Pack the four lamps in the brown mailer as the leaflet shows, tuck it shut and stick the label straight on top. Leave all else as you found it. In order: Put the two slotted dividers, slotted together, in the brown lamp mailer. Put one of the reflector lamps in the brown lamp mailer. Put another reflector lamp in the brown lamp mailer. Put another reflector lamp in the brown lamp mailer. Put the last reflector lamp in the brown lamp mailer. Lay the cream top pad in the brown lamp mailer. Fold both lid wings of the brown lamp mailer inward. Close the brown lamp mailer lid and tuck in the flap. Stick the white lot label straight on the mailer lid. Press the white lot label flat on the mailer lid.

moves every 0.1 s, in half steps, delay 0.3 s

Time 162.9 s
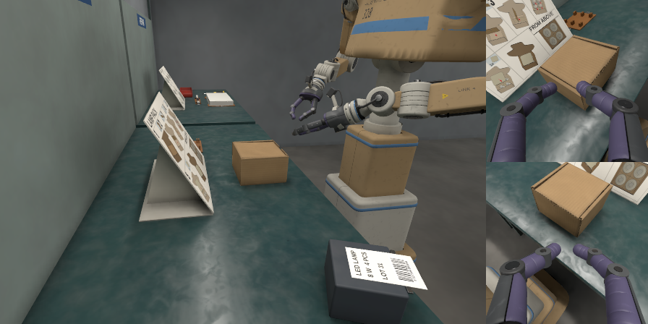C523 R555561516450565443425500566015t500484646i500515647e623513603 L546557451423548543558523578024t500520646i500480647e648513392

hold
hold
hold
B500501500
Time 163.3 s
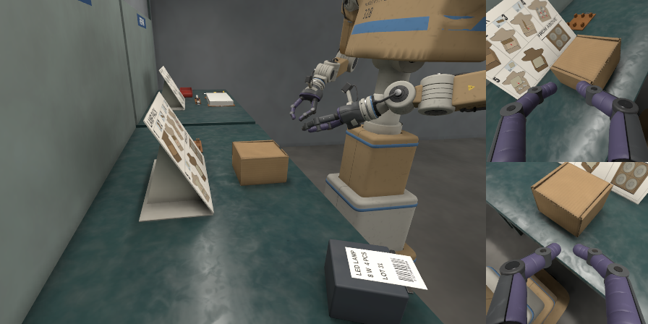C523 R555562516450566443425500566015t500484646i500515647e623513603 L550553444422545544560533573024t500520646i500480647e652508385

B499506496
B498516490
B498527484
B497536478
B496545472
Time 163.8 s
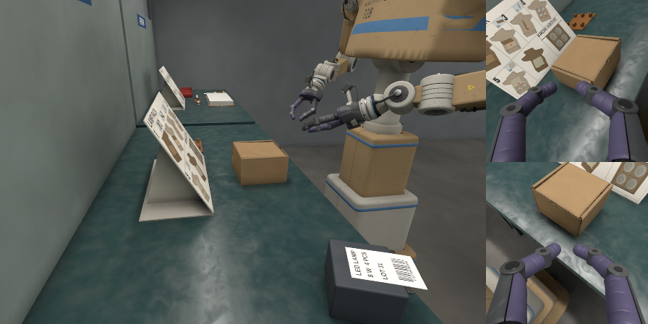C523 R555562515450565443425500567015t500484646i500515647e624513602 L550553444423546544560533573024t500520646i500480647e651508384

B496551468
B496555466
B495556466
R502498501 B495555466
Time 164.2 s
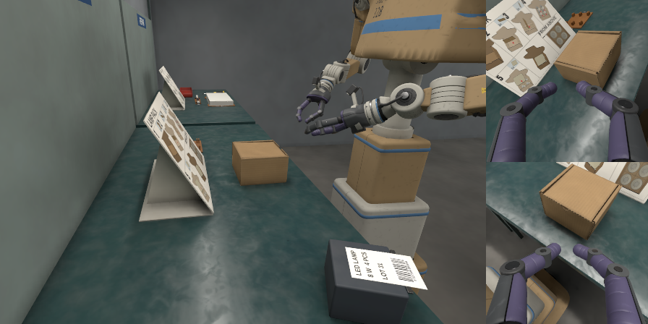C523 R560562505447566447430500571015t500484646i500515647e634513588 L550553434425546549565533569024t500520646i500480647e648508369

B496551468
B497544473
B497536478
B497526484
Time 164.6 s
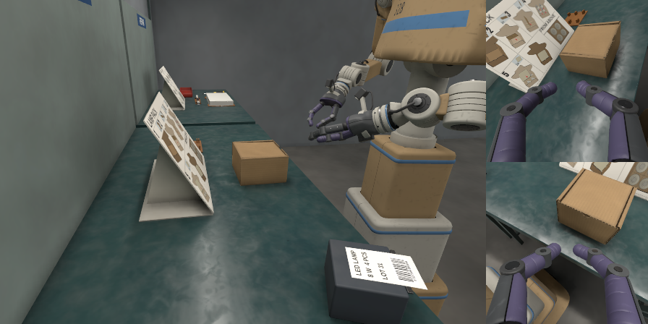C523 R567562489441566452437500578015t500484646i500515647e649513564 L550553420431545556571533562024t500520646i500480647e641508345

R502498504500500500500 B498514492
hold
hold
R500500503
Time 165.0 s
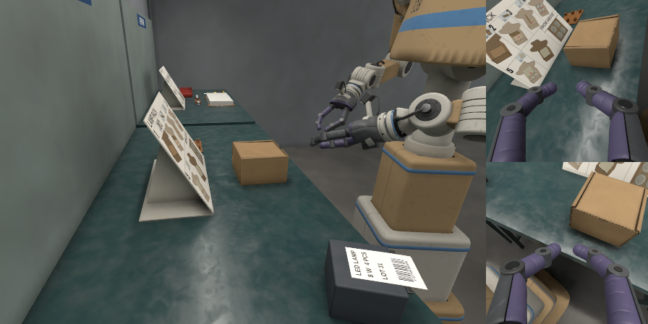C523 R570561478438566457443500582015t500484646i500515647e658513548 L549553409435545561575533557024t500520646i500480647e634508330

hold
hold
hold
hold
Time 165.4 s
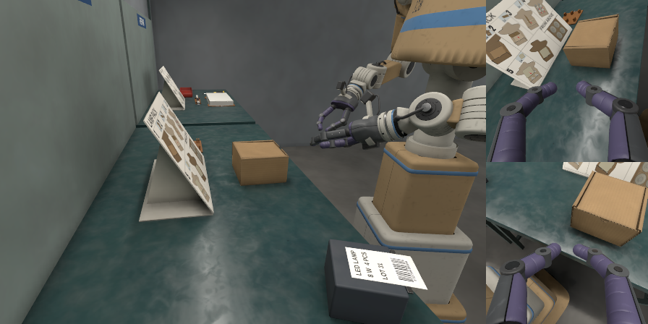C523 R571562478438566457443500582015t500484646i500515647e658513547 L549553410435545561576533557024t500520646i500480647e634508328

hold
R502502501 L502500501
R502512501e508516491 L502512501e508518506
R503526500e511534486 L503526500e512538510
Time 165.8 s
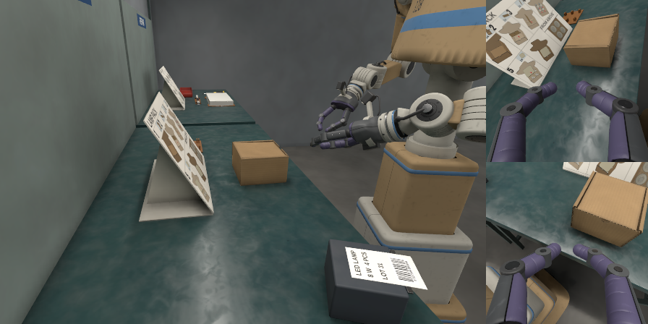C523 R571562478438566457443500582015t500484646i500515647e658513546 L549553409435545561576533557024t500520646i500480647e634508328

R503540500e513546485 L503540500e514550511
R502550501e511546483 L502550501e511552514
R503548500e509544486 L502550501e508550512
R503540500e506544492 L501542498e506546508
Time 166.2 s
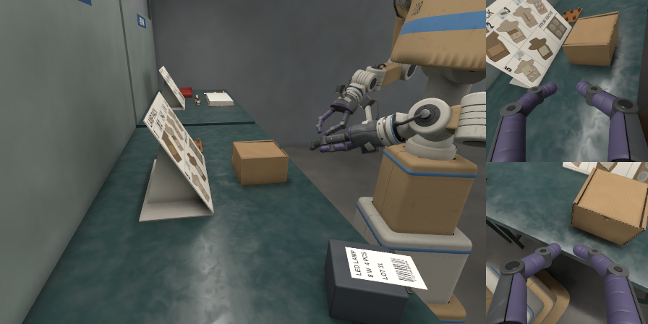C523 R571565478438566457443500582015t500484646i500515647e659516545 L549556409435545561576533557024t500520646i500480647e635512329

R502540501e506544492 L503540500e508546506
R500540500e505544491 L502536501e505544507
R500538500e505542491 L502538501e505544507
R502538501e506542492 L502538501e505544507
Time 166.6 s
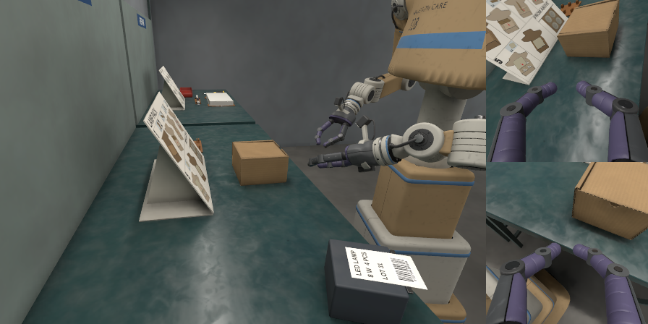C523 R571576478438566457443500582015t500484646i500515647e661526542 L549567409435545561576533557024t500520646i500480647e637523332

R503538500e508542491 L502538501e506546508
R503534500e508542491 L500532500e506544508
R502524501e506542492 L503524500e507542504
R502510501e505526494 L503510500e505526504
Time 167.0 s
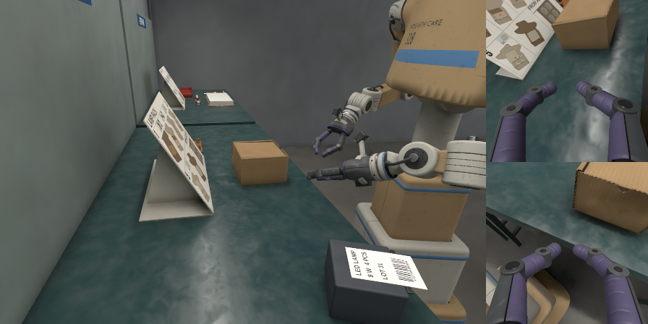C523 R571584478438566457443500582015t500484646i500515647e662535540 L549576409435545561576533557024t500520646i500480647e639532333

Re502508494 L502502501
R500498500
hold
hold
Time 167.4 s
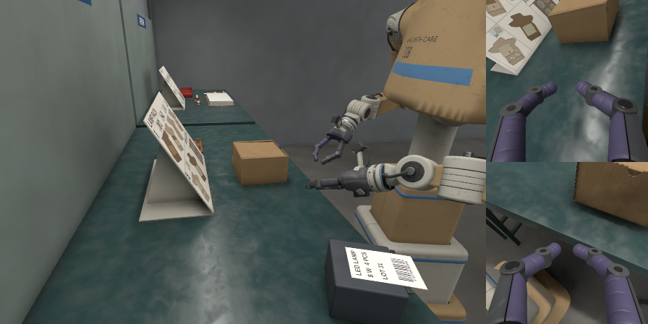C523 R571590478438566457443500582015t500484646i500515647e664543539 L549581409435545561576533557024t500520646i500480647e640541334

L518498481498506509500
L536498459498516519500
L549494440495524525500
L555488426490530528500
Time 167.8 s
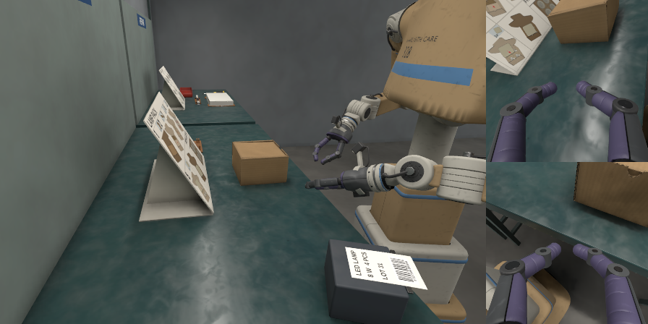C523 R571590478438566457443500582015t500484646i500515647e664543538 L549581409435545561576533557024t500520646i500480647e640540334

L559484419486534533500
L557482418485534534500
L551480418483534533500
L548482416482536532500
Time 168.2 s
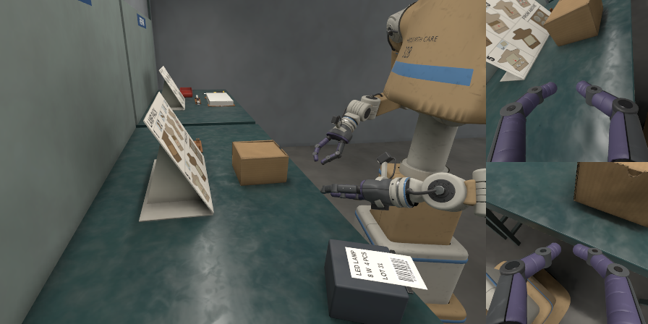C523 R571590478438566457443500582015t500484646i500515647e664543538 L558580398438538569577547543024t500520646i500480647e645530323

L545482413483536533500
L541484412483536533500
L537486411482536534500
L532488410482536534500
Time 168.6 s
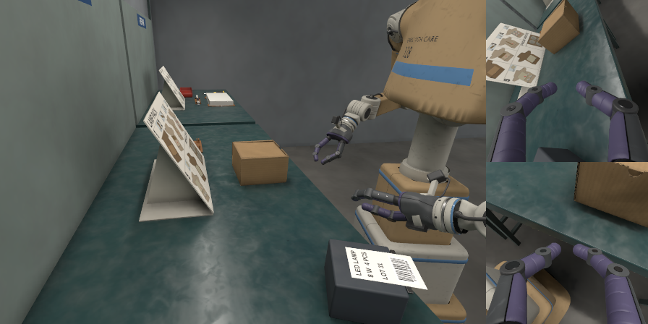C523 R571590477438566457443500582015t500484646i500515647e664543538 L569576379449533579571569517024t500520646i500480647e644512310

L528494409483536533500
L523498408482536532500
L512502425487528525500
L504504444490522518500
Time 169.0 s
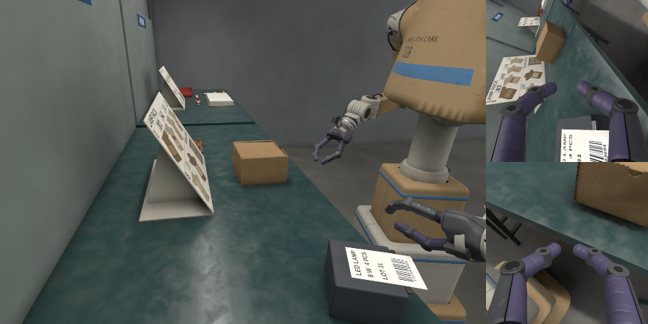C523 R571590477438566457443500582015t500484646i500515647e664543538 L577574360463533587553584491024t500520646i500480647e637499303

L502506453490518515500
L502506453490516515500
L501508457491514514500
L495512462493514512500
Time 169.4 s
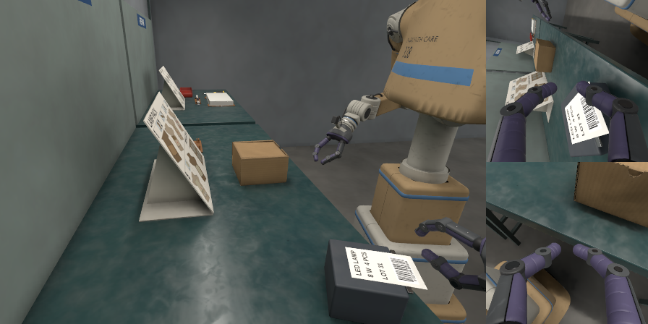C523 R571590477438566457443500582015t500484646i500515647e664543539 L580575344475535590532591473024t500520646i500480647e628496303

L494514464491514511500
L492512462491514511500
L492516462491512508500
L488520461491512508500
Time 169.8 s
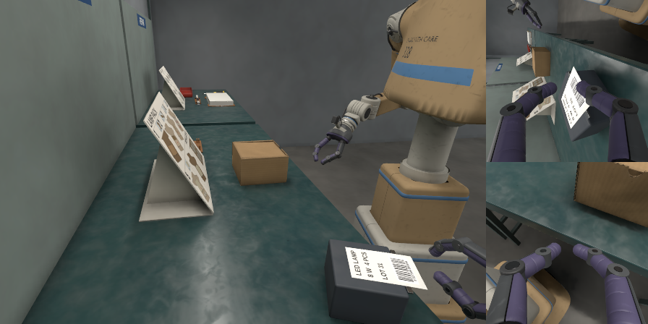C523 R571590477438566457443500582015t500484646i500515647e664543539 L580577334481538590519592466024t500520646i500480647e620499304

L488518467491510508500
L494510485495506506500
L501502498499502502500
hold
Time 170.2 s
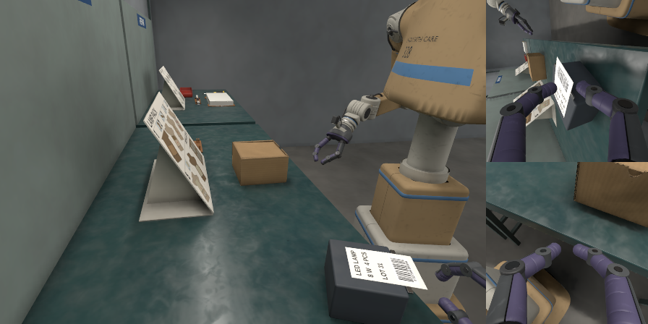C523 R571590477438566457443500582015t500484646i500515647e664543539 L577581325486542590509591459024t500520646i500480647e611504308

hold
hold
hold
L502498504
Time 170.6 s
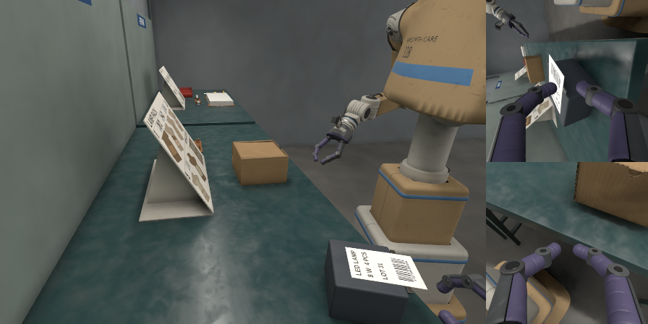C523 R571590477438566457443500582015t500484646i500515647e664543539 L576583323488544589506590457024t500520646i500480647e608507310

hold
L502496504
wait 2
L498502522
L494506542
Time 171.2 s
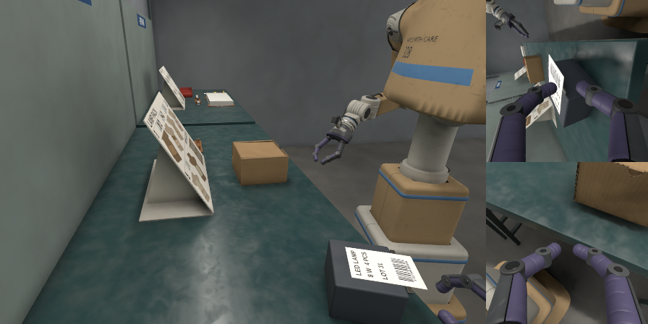C523 R571590477438566457443500582015t500484646i500515647e664543539 L576583323488544589506590457024t500520646i500480647e608507310

L493506546
L494502542
L495500537
L497498532
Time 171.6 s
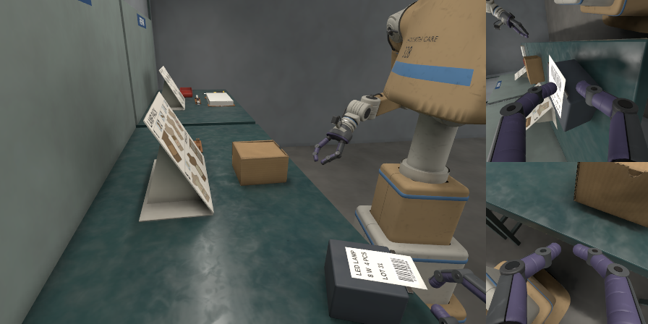C523 R571590477438566457443500582015t500484646i500515647e664543539 L576584328488543589506590457024t500520646i500480647e609506309

L499496517
L501496508
hold
hold
